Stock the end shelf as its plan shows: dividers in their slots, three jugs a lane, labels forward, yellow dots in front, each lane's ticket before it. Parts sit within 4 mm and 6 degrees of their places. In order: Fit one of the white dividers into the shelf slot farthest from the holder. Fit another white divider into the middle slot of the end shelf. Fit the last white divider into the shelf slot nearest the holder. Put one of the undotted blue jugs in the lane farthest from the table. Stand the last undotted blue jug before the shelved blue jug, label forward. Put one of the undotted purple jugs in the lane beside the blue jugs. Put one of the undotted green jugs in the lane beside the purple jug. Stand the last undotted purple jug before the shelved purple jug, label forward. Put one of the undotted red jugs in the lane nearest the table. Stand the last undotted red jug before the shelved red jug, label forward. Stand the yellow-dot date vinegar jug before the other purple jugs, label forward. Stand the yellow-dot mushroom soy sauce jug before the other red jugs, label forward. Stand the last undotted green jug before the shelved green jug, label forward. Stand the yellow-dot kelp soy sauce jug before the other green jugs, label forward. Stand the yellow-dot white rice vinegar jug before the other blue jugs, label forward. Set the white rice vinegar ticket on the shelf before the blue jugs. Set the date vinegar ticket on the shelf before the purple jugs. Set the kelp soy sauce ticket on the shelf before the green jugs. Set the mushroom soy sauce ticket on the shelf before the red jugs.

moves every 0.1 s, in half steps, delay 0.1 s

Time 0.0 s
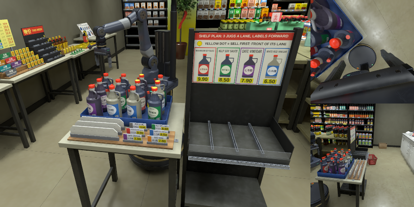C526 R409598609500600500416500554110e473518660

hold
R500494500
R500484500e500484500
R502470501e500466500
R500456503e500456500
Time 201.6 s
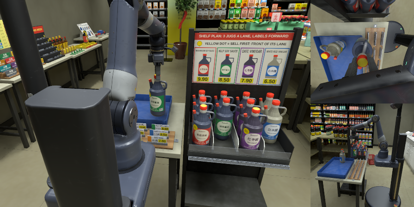C526 R503585493499600499512500401030e477492421

R528494370500494500500
R531494369499492502500
R533494370499492502500
R540494373500492500500
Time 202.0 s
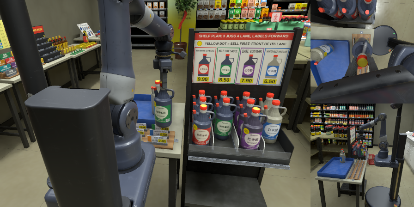C526 R510585461499600500518500402030e471487401

R551494379500492500500
R568494389498492499500
R587494405498492499500
R606494426498492499500
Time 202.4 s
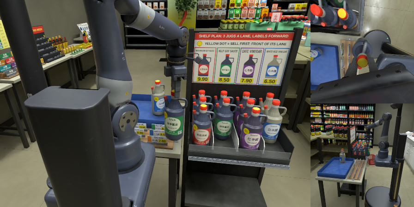C526 R523585441499600500523500403030e466487394

R620494447500494500500
R628494470500494500500
R635496492500492500500
R633500518498492499500
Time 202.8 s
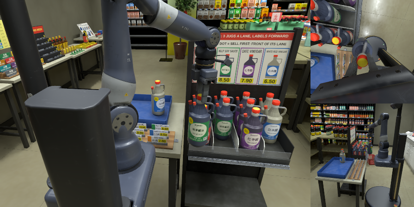C526 R554585433499600499529500404030e482489401

R628504541500494497500
R614506558501494498500
R593506565
R567504564500496500500
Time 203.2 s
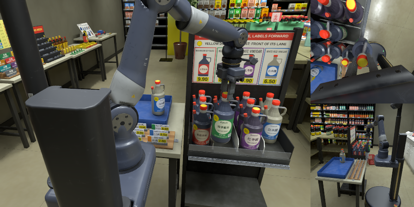C526 R574587443499600499532500405030e503496411

R547502551
R525498533
hold
R500492503
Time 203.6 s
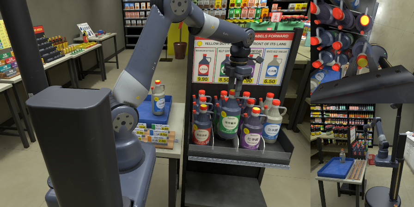C526 R581588451499600499533499406030e510501416

hold
hold
R498494499
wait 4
R496492499
hold
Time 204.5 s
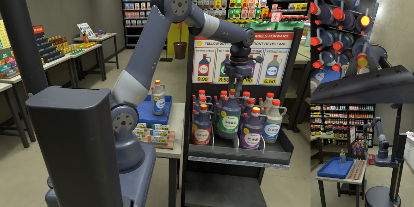C526 R581588451499600499533499406030e510501416

hold
hold
R497514508500498500500
R497534518503498500500
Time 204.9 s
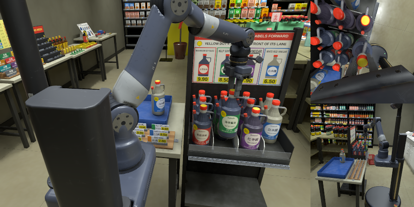C526 R581590452500600499534499406030e510501416

R497544518
R499542512
R496544505
R497540500
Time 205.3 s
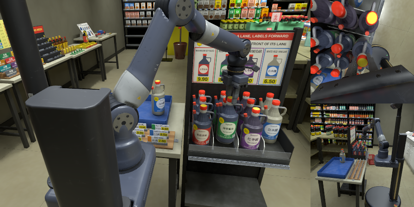C526 R581603455500600500534500406030e514504419

R498534499
R498528499
R497520500
R497512500
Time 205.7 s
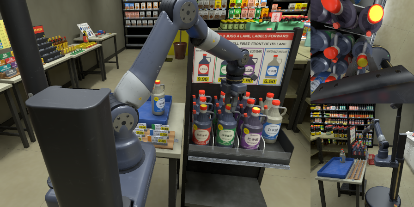C526 R581610455499600500534500406030e517507421

R498502499
hold
hold
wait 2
R498502499500498500522
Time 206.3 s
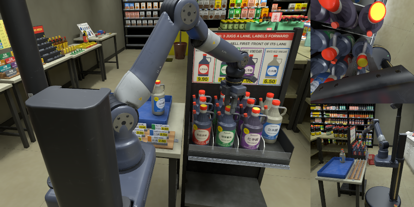C526 R581610455499600500534501406030e517507421

hold
hold
hold
hold
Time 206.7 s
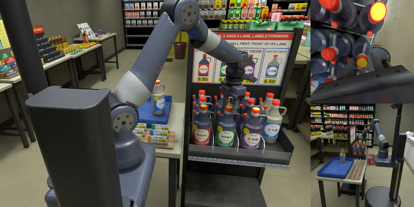C526 R581610455499600500535500406052e518507421

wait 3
R498482499
R498454499
R480440510499488502500
R446446527498464503500
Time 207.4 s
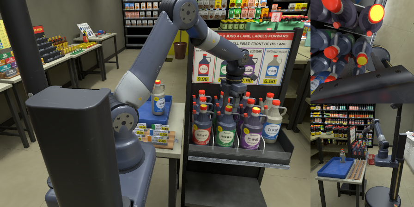C526 R580604455499600500536501407052e514505420

R421462541496446505500
R411482547495438506500
R415496545494436508500
R419500543492434507500
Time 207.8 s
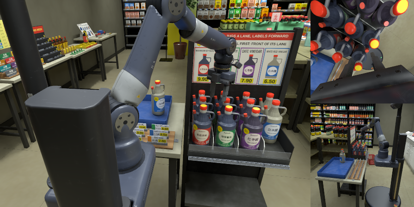C526 R563598465496600496570500428052e504500423

R426498540494436505500
R432500539492436504500
R438500541492436504500
R441500544493436502500
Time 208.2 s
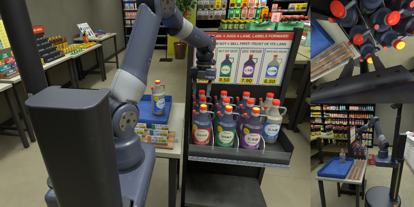C526 R548598474497599488596500470052e498499428

R445500544492436501500
R447500546490436500500
R452500549491436499500
R454500550494436498500
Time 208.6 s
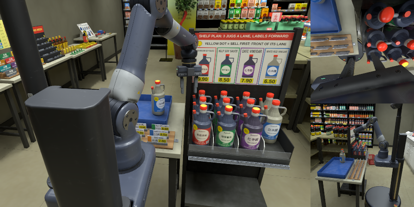C526 R536598484504598481598500519052e492500434

R455500551494434498500
R458500554492434497500
R460500558494436495500
R462500559495436494500
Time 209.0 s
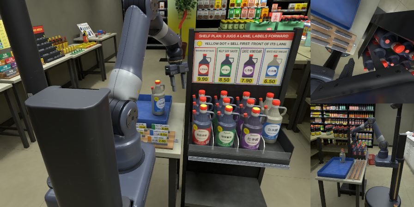C526 R526598496516597481577500564052e486502440

R462500559495436494500
R463500565498436493500
R462502569498436493500
R459500569499436492500
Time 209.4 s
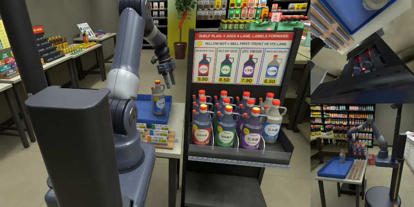C526 R518599510528595488538500593052e481504445

R456500574500436493500
R454500580500434493500
R453500582501438491500
R452502579503444492500
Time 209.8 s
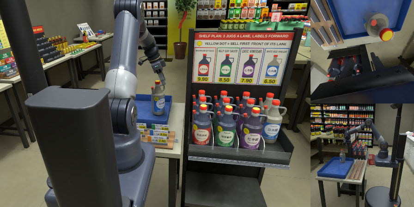C526 R508599527536593504490500599052e475507451

R458500568504454495500
R470500552502466497500
R481498533501480498500
R491500513501492498500
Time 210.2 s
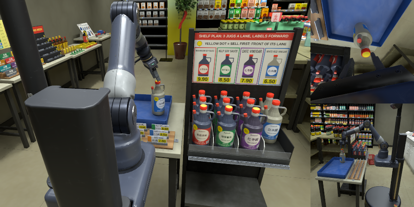C526 R500600541537591516460500591052e472510455

hold
hold
hold
R502498497
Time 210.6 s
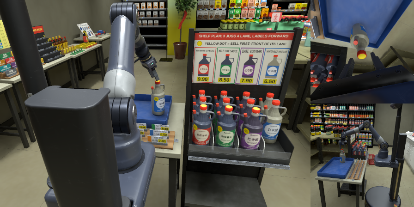C526 R499600542537591518458500591052e472511455

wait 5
R502498497
hold
R502498497
hold
hold
R507518500502500501500
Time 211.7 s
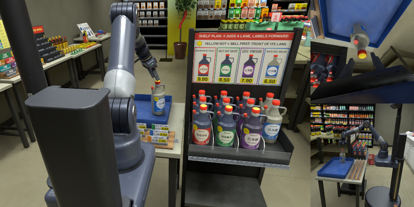C526 R500600542537591518458500591052e472510455

R515536503
R518542506
R515536503
R509520501
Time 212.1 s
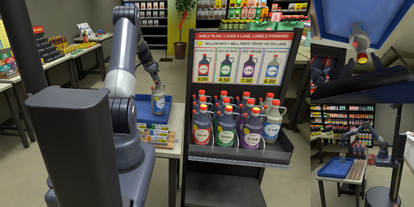C526 R503608543537591518458499591052e474514458

hold
R501498498
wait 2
R500498497500500500460
R500498497500500500460
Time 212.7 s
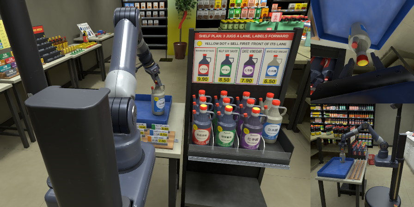C526 R503609543537591518458499591052e474514459

R501498498500500500460
R501498498500500500461
hold
hold
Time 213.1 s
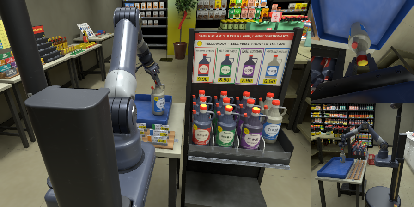C526 R503609543537591518458499591030e474515459

R502482497
R501452498
R501410496
R501380491503502500500
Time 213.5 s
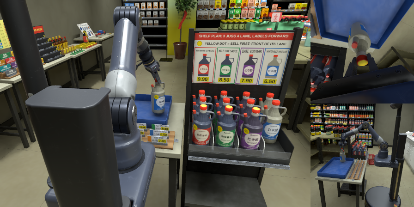C526 R503600543536592517458500591030e474512456

R504388461503504500500
R510432415503508500500
R517470379501510498500
R516488369498510499500
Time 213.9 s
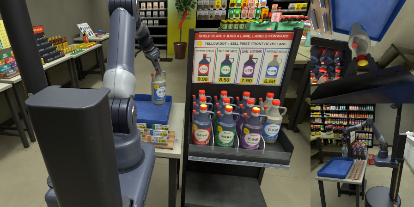C526 R506585524538591516464498593030e473499440

R516492366500510500500
R516494366500512500500
R516494366500514500500
R516496366497514500500
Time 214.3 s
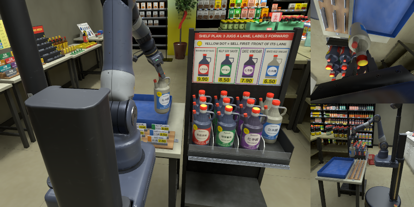C526 R509585498539591513471498596030e472490418

R516494369497512500500
R516494369500514500500
R519494368500514500500
R522494368500514500500
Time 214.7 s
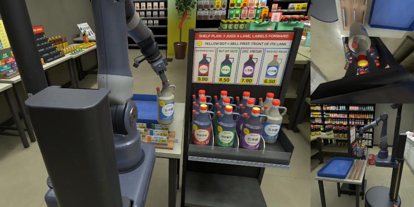C526 R512585470539591509480498598030e468487396

R534494371500516500500
R551494382500516500500
R572496394498516499500
R592494411498516499500
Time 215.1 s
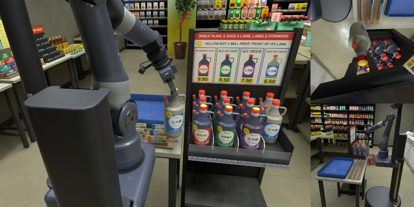C526 R523585444540591505492498600030e458488382

R609494431500516500500
R621492449500516500500
R629492463498514499500
R633494473498514499500
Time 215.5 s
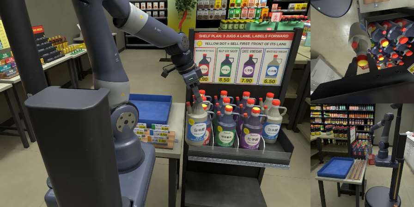C526 R551585431540591499504499600030e464487392

R634494476500516500500
R635494477501516498500
R634492476501514498500
R632494478500514500500
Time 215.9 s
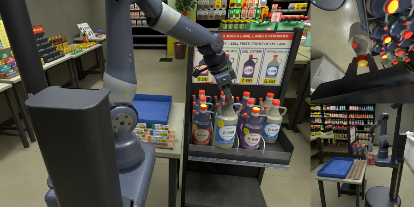C526 R576585426540591495514499599030e485489401

R632494478500514500500
R632494478500512497500
R633494480500512497500
R634496489501512498500
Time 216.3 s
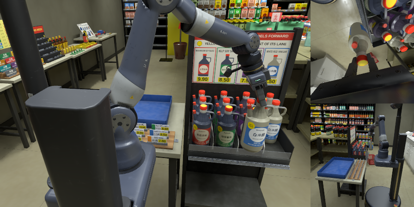C526 R604585421539592491524500597030e507497405

R631498511502510497500
R623500538501510496500
R598504559500510497500
R571506576500508497500
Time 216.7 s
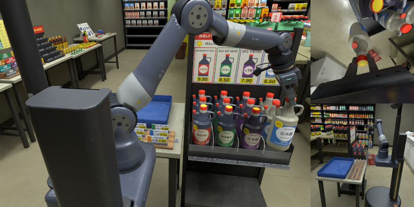C526 R630586427538592488532499595030e529513412

R540504574
R521500562501504498500
R509496539
hold
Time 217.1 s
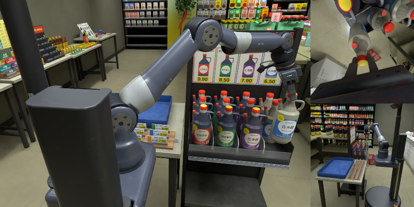C526 R637588441538592487535499594030e536523419

hold
hold
R497494500
R497494500
hold
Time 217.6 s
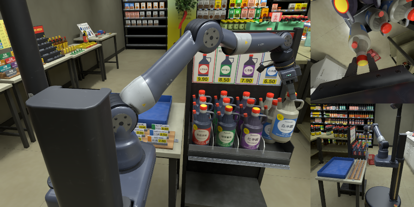C526 R637588441538592487535499594030e536524419

hold
hold
R496492499
R493492500
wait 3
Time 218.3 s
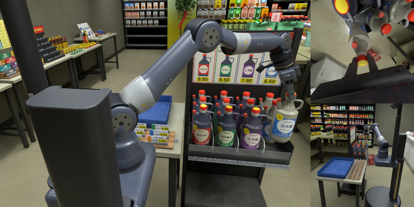C526 R636588441538592487535499594030e535523419

R496512509500498497500
R496532519
R494544518
R497542510
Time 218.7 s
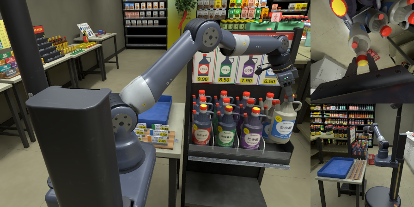C526 R636594444539591487534498594030e536525421

R496544505
R495542504
R494536501
R496528499
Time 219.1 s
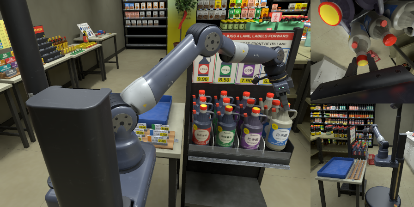C526 R636605445539591487534499594030e538528422

R497518498
R498512499
R496504499
hold
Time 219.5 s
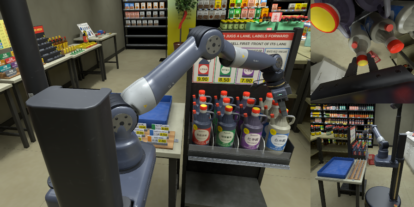C526 R637610445539591487534499594030e539529423

hold
hold
hold
R498498499500500500540
R498498499500500500540
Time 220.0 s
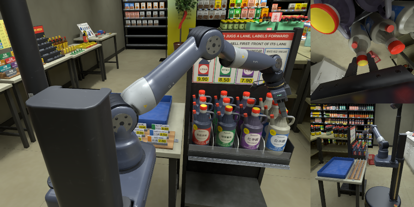C526 R636610445539591487534499594031e539529423

R497502498500500500540
R497502498500500500540
R497500500500500500540
R497498500500500500540
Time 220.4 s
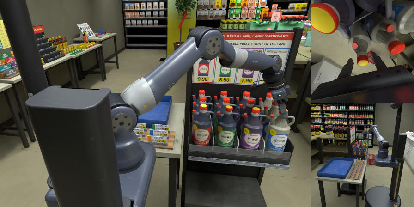C526 R636610445539591487534499594067e539530423

R498498499500500500539
hold
hold
hold
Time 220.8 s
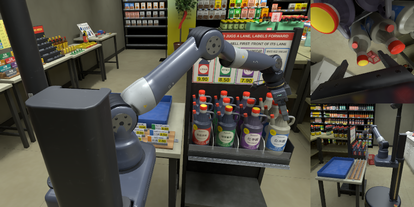C526 R637610445539591487534499594103e539530423

hold
hold
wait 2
R492484501
R481460506
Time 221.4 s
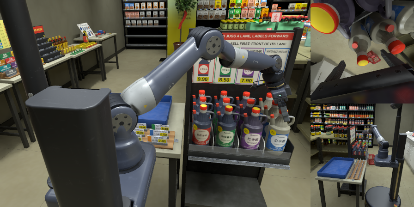C526 R636609445539591487534499594110e538529422

R455446511502504501500
R422448515502514507500
R395462518506522512500
R379484521508528516500
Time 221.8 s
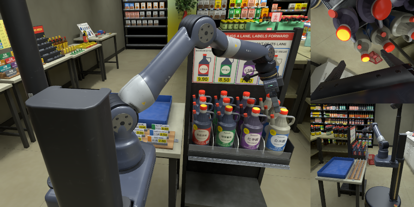C526 R621599448534593486543498590110e528517423

R373498521510534517500
R369502521510538520500
R370502522513540519500
R371502525516542519500
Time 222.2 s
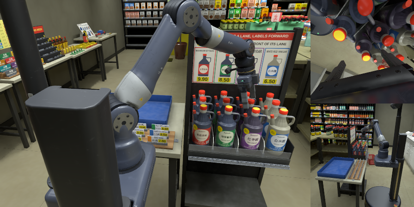C526 R590599454516598488568498573110e516507422

R371500525519542519500
R371500525521544518500
R372500526523546516500
R373500529523546516500
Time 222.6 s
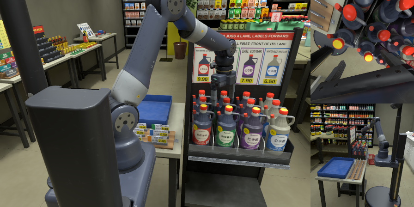C526 R566599459503600498586498550110e503498419

R376500528523544512500
R376500528525544510500
R378498528526542509500
R378498528525542506500
